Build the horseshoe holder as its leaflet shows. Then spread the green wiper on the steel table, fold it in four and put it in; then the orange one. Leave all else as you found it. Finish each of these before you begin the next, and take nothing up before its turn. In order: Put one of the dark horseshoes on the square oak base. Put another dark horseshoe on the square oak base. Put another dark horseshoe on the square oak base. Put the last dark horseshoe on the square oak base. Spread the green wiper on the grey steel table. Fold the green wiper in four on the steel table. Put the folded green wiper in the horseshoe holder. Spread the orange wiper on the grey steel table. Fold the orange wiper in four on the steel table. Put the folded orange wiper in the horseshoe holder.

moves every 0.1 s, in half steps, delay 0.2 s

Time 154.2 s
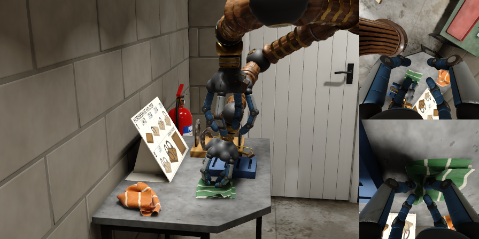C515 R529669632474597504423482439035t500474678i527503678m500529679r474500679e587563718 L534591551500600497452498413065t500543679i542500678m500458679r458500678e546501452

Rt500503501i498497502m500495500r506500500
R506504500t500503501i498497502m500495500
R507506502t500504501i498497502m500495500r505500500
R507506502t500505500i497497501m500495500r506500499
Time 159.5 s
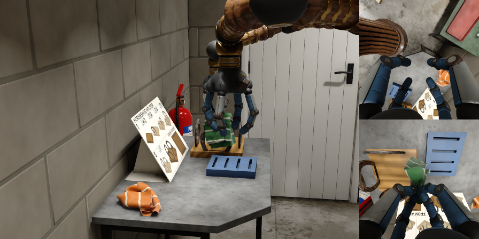C515 R538620706500600500417500444005t500487679i514503679m502512679r486501681e628523752 L534591552500600497452498413065t500543679i542500678m500458679r458500678e546501452

hold
hold
hold
hold
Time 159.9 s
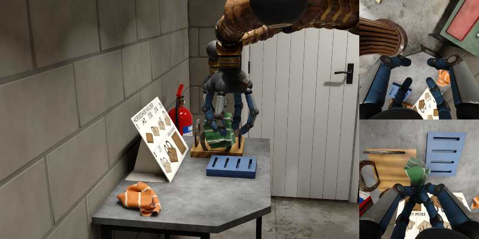C515 R538620706500600500417500444005t500487679i514503679m502512679r486501681e628523752 L534591552500600497452498413065t500543679i542500678m500458679r458500678e546501452

R503500501
R506506519
R512514540
R515524563498502501500e532508506
R518532576e534510505
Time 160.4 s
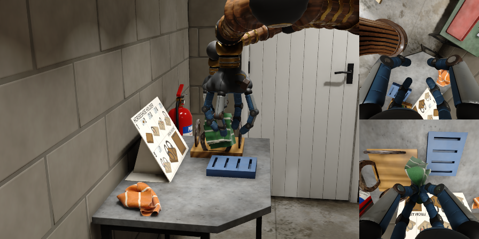C515 R538621708500600500417500444005t500487679i514503679m502512679r486501681e629524753 L534591552500600497452498413065t500543679i542500678m500458679r458500678e546501452

R519536580504500501500e527512504
R516542571510500499500t500509495i487497493m498487493r517499491e511514501
R512548555516500497500t500511494i485497492m498485491r520499489e490512497
R510550543520500497500t500512493i483497490m498483489r522499487
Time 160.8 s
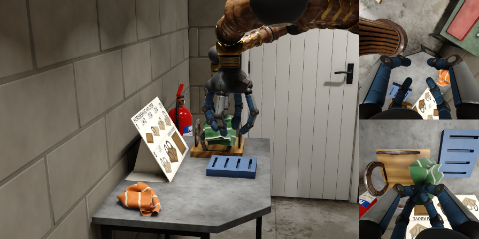C515 R541628724500600500417500445005t500487679i514503679m502512679r486501681e637526754 L535591552500600497452498413065t500543679i542500678m500458679r458500678e546501452

R507550533522500497500t500514492i481497489m498481488r524499486
R508550529522500497500t500515491i479497487m498479486r526499484
R508548525522500497500t500516490i478497486m498478485r527500483
R507546521520500497500
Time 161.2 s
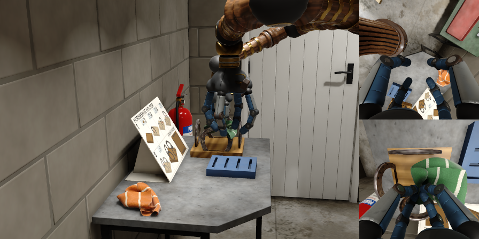C515 R544639736503599513417509446005t500487679i514503679m502512679r487500681e635529753 L534591552500600497452498413065t500543679i542500678m500458679r458500678e546501452

R507542521516500497500e467514490
R507536521514500497500e471514491
R507528525510500499500
R506524523508500499500
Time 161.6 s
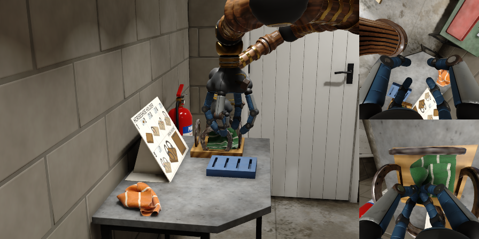C515 R545650742505596527417519447005t500487679i514503678m502512679r487501680e629533751 L534591552500600497452498413065t500543679i542500678m500458679r458500678e546501452

R506518519t500511493i484497491m498484490r520499488
R505512513504500499500t500508496i490497495m498490494r514499492
R502506506
R502500499t500508496
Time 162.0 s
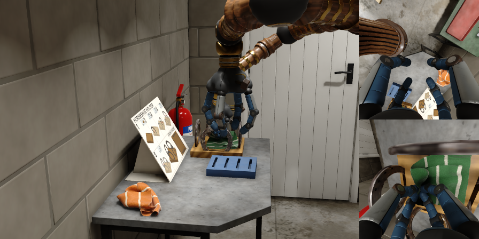C515 R546656747507594532417523449005t500487679i514503678m502512679r487500680e628536750 L534591552500600497452498413065t500543679i542500678m500458679r458500678e546501452

hold
hold
hold
L492502503500498500500t500503500i503500500m500497500r497500500
Rt500501498i497498497m498498497r506500495 L483504506500494500500t500508500i509500500m500491500r491500500
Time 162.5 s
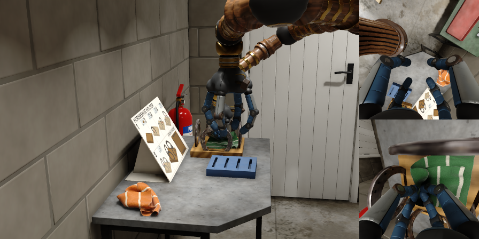C515 R546657748507594533417524449006t500487679i514502679m502512679r487500680e627536750 L534591552500600497452498413065t500543679i542500678m500458679r458500678e546501452

Rt500488499i510498499m498512499r490500498 L481506506500494500500t500511500i512500500m500488500r488500500
Rt500478501i519498500m498522501r480499499 L479506507500494500500
Rt500480500i520499501m498523501r478500500 L473508509500492500500
Rt500489500i513500501m499514501r485500501 L470510512500490500500e482506521
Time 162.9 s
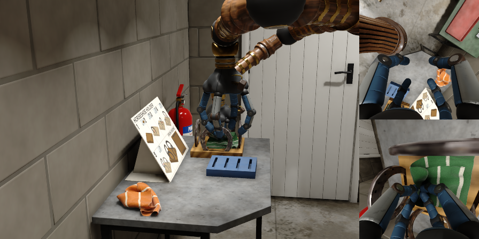C515 R546657748507594533417524449010t500484679i516501678m502514677r486500679e627536750 L531592553501600497454498411080t500550679i549500679m500451679r451500679e545502454

L467510514500490500500e481506524
L463510515501490502500e482510521
L463512515501488502500e483512518
R501496497 L465510514501488502500
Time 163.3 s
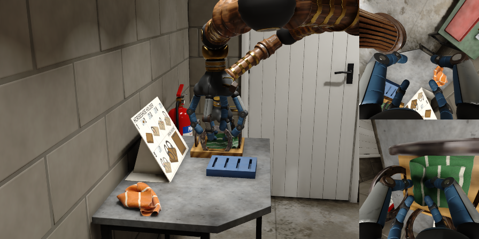C515 R546657748507594533417524449050t500465679i534500679m500534678r466500679e627536750 L524595556502600497461498408089t500554679i555500679m500445679r446500679e542503457

R500484494 L464510512500490500500
R500466487 L462510513500490500500
R500450481 L463512515501488502500
R499438477498500501500e498462507 L465512514501488502500
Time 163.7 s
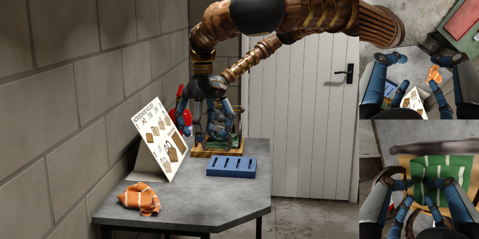C515 R546656748507594533417524449050t500465679i535500679m500535678r465500679e627536750 L516597560502600497469498405089t500554679i555500679m500445679r445500679e538506462

R497422478492500503500 L465510514501490502500e482508529
R497408478484500503500 L464510512501490502500e484506527
R504400480478500503500 L465510514501488502500
R510394480474500505500 L465510514501488502500
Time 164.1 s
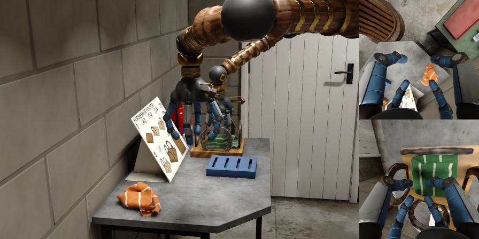C515 R545643744506595531417522449050t500465679i535500679m500535678r465500679e629528752 L507600563502600497477498403089t500554679i555500679m500445679r445500679e535508467

R524398477479500505500 L465512514500490500500
R540402474482500504500e560454509 L462510513501490502500
R551408470485500505500 L464510512501488502500
R557412470487500505500e571454503 L468508511501490502500
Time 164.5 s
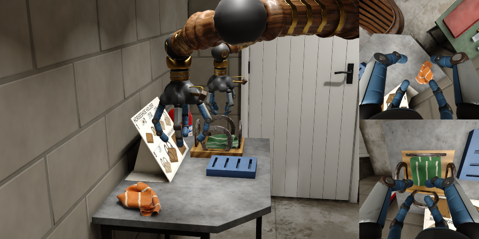C515 R547621739502599516417510446050t500465679i535500679m500535678r465500679e641517755 L498603567502600497485498401089t500554679i555500679m500445679r445500679e531511472

R562414470489500504500 L473506509501492502500
R560414471489500504500 L479506507501494502500
R549432475488500502500 L483506506500494500500
R534452482492500501500 L483504506500494500500
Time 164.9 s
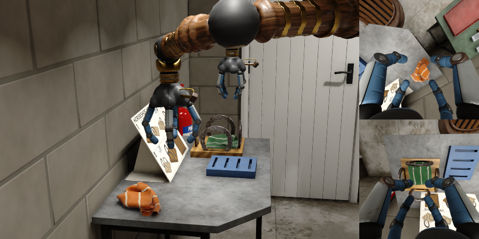C515 R559601732498600507417502445050t500465679i535500679m500535678r465500679e658506756 L491605570502600497493498400089t500554679i555500679m500445679r445500679e529513477

R518474490
Re497490499 L497500499
Le498498505
hold
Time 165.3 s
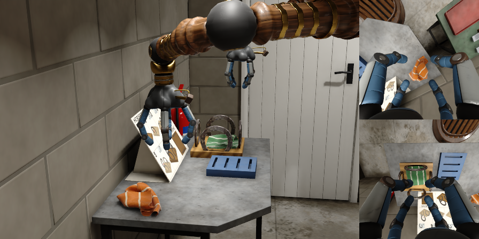C515 R566590729496600501417498445050t500465679i535500679m500535678r465500679e669502755 L487606572503600497497497400089t500554679i555500679m500445679r445500679e528514480

hold
hold
hold
R501498496 L501500496
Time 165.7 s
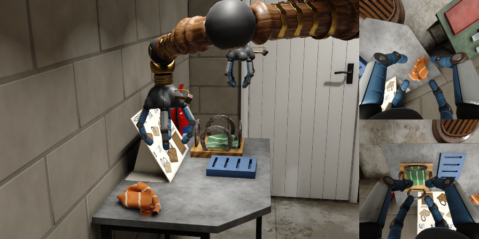C515 R566590729497600501417498445050t500465679i535500679m500535678r465500679e668501755 L487606572502600497497497400089t500554679i555500679m500445679r445500679e528514480

L500500494
hold
hold
hold
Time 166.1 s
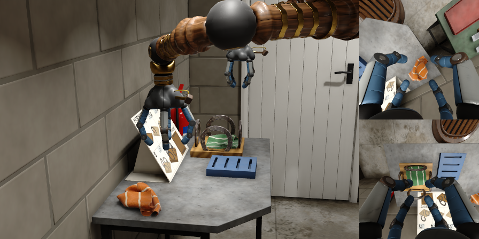C515 R566590729497600501417498445050t500465679i535500679m500535678r465500679e668501755 L487606571502600497497497400089t500554679i555500679m500445679r445500679e528514480

R492500475t500495500i506500500m500506500r494500500 L515496495501498502500t500495500i495500500m500505500r505500500
R479502450498498501500t500489500i512500500m500512500r489500500 L527492493503498503500i490500500m500510500r510500500
R465504428t500489500i512500500m500512500r488500500 L531490492503496503500t500495500i496500500m500505500r504500500
R458506413502498499500e413506504 L534488488503494503500t500495500i496500500m500505500r504500500
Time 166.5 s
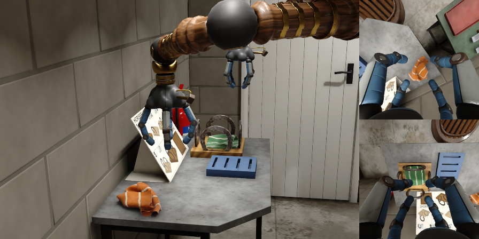C515 R565591725497600501417497445056t500462679i537500679m500537678r462500679e667501755 L489606571501600498498498400085t500552679i552500679m500448679r448500679e528514479

R453508406501496497500t500497500e396506499 L542488488503494503500t500497499m500502499r502500499e509488476
R453508404e395512496 L549486488503494503500t500494498i491500498m500509498r509500498
R455508405e397514491 L551484487503494503500t500499500i500501500m500501500r500499500
R458508407498498501500e400512486 L552484486503494503500t500496499i495500499m500505499r505500499
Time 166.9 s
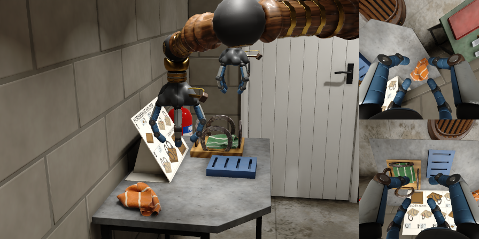C515 R555593706498600501418499443075t500453679i547500679m500547679r452500679e650503756 L497603569499600500502500400073t500546678i547500679m500454678r453500678e531512473

R456506407498496501500e395512477 L553484488503494503500t500501501i501500501m500498501r498500501
R454506408500496500500 L551484489503494503500t500498499i496500499m500504499r504500499
R453508406 L551486487503494503500t500502501i502500501m500498501r498500501
R453508406500498500500e393516460 L551484487503494503500t500501501m500498501
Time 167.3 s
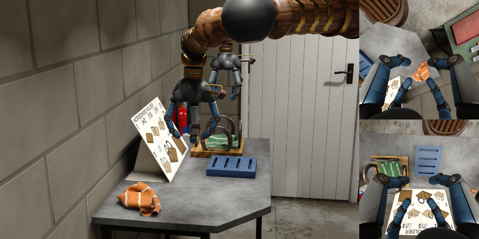C515 R544595686498600500419499442075t500452679i547500679m500547679r452500679e627505752 L508600567495600502507503400067t500544678i543500678m500457678r457500678e535509466

R454508408499496498500e396512455 L551484489503494503500
R456508407e404516453 L551484489503494503500
R456512407498498501500e408520447 L553486488503494503500
R454516410498498501500e410522442 L551486489503494503500
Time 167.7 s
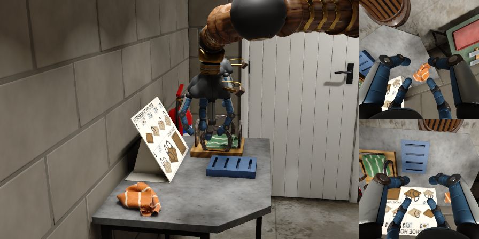C515 R533597666500600501420500440075t500452679i547500679m500547679r452500679e604507744 L519597565492600504511505401069t500545679i544500679m500456679r456500678e539507461

R453522412500496500500e413526437 L544486491503496503500
R454530414499496498500e418530433 L537490492501496502500
R455538416499496496500e423538429 L532492493501496502500
R454542421499496496500e428536425 L526490495
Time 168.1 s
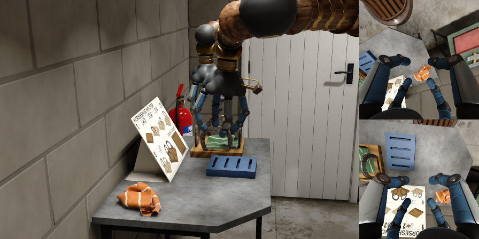C515 R523602646501600500421501438075t500452679i547500679m500547679r452500679e584512731 L529594562488599506515508401069t500545679i545500679m500456679r455500678e542506456

R455548423499496496500e433540421 L518496496500498500500
R455546423499496496500e439538419
R455548424499496496500e444538418
R453548425499496496500e450536416 L503498501
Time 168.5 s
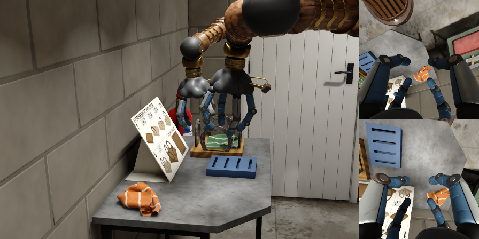C515 R512611628506600500423505436075t500452679i547500679m500547679r452500679e568519714 L533593561487599506517508402069t500545679i545500679m500456679r455500678e544505454

R455548424499498496500
R455548424499498496500
R455548424499496498500
R455548424499496498500e466534395
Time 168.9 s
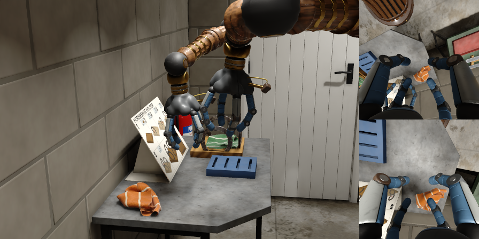C515 R502623610511599500425508434075t500452679i547500679m500547679r452500679e556527695 L533593561487599506517508402069t500545679i545500679m500456679r455500678e544505455

R453548425499496496500e473532389
R454550427499496496500e482536386
R458556434497496499500e485540382
R466564444497498499500e495542387
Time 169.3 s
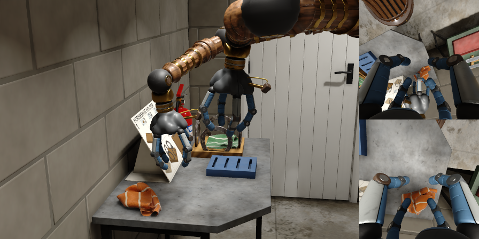C515 R491634593516599500428512432075t500452679i547500679m500547679r452500679e548535671 L533593561487599506517508402069t500545679i545500679m500456679r455500678e544505455

R480570467
R491572486
R497574499
R501572504
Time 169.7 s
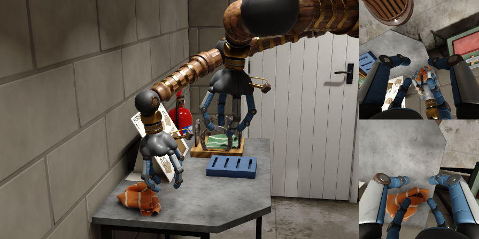C515 R485649582519598500429513431075t500452679i547500679m500547679r452500679e547544648 L533593561487599506517508402069t500545679i545500679m500456679r455500678e543505455

R502556506
R501536504
R501526502
R503524501501498502500
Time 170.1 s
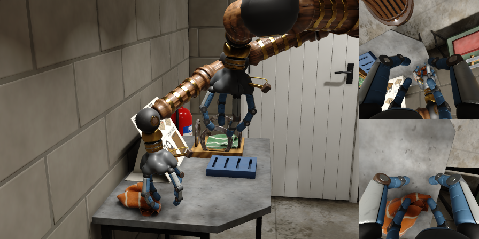C515 R484663582518598499429512431075t500452679i547500679m500547679r452500679e550553640 L533593561487599506517508402069t500545679i545500679m500456679r455500678e543505455

R505520502
R505512502
R503504503
hold
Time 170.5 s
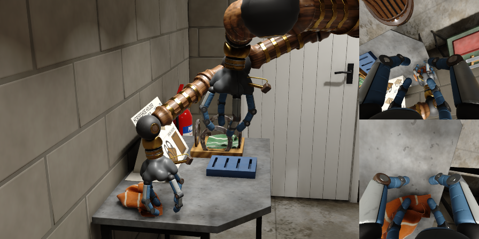C515 R484668582517598500429512430075t500452679i547500679m500547678r453500679e552557636 L533593561487599506517508402069t500545679i545500679m500456679r455500678e544505455

Rm500501501
hold
Rm500501501r497500501
Rr497501501
L503498503
Rm500502501 L503498508
Rr496501502
